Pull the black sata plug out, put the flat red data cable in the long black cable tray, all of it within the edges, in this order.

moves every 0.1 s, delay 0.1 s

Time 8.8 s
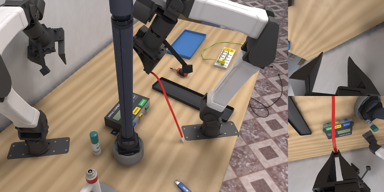C542 R499619418452583528453503412013 L416637444505588547401512489075

R536466533509501504500
R542471531510502503500
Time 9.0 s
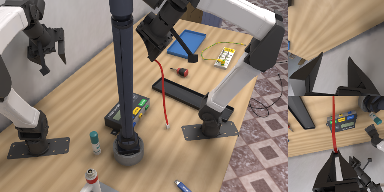C542 R504611425449579533451504413013 L416637444505588547401512489075

R545474529511502501500
R547481524512503498500
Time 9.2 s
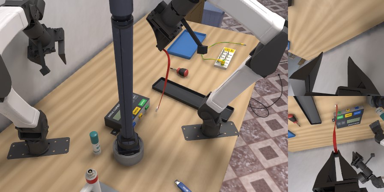C542 R512606432448576539449510414013 L416637444505588547401512489075

R550488517513503495500
R552494510514504493500
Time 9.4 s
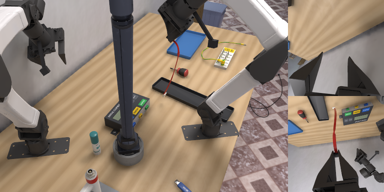C542 R521602437449572547448517417013 L416637444505588547401512489075

R551498504514505492500
R545503500512505491500
